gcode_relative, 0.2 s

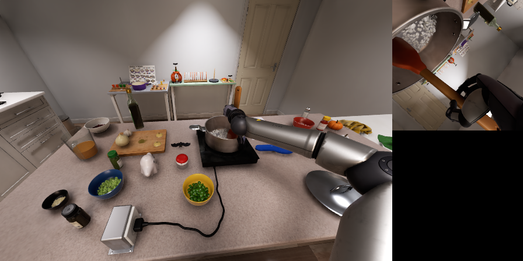R 677 -256 1181, 67 -72 -18, 73 68 0, 7, tips 14 25 91, 15 51 91, 5 38 53, -8 37 47. Base. Head -6 35. Camera 138 -11 1465, 81 -8 -58, -10 -99 0

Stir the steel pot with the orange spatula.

G91 G1 X6.7 Y18.2 Z-0.3 A0.0 B0.0 C0.0 S0.0
